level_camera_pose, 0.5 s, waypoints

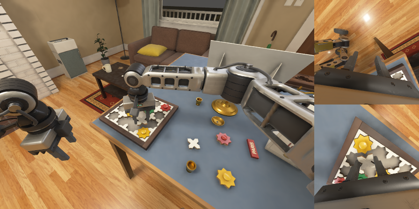R -65 390 332, 0 100 0, -98 0 -21, 40. L -284 359 190, 0 100 0, -14 0 99, 50. Base. Camera 442, 0 67 74, 100 0 0
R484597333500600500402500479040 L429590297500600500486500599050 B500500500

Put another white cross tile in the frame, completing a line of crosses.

R484602332500600500402500479001 L429590297500600500485500599050
